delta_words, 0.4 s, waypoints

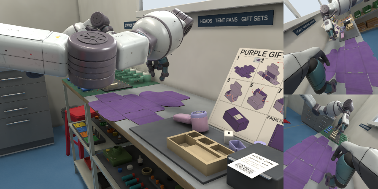R 55 218 1090, -3 100 7, -47 -7 88, 31, tips 22 23 146, 23 93 144, 8 55 92. L -127 187 1352, 3 100 -4, -84 5 54, 35, tips 23 -19 146, 23 -96 145, 8 -54 92. Base. Camera 368, -1 26 97, 100 6 0

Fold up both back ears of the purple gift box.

R right 0 tipaway 0 open 7t500495498i500504500m500500501 L right 26 down 20 cw 17 tipright 1 open 3t500502497i500497500m500500501
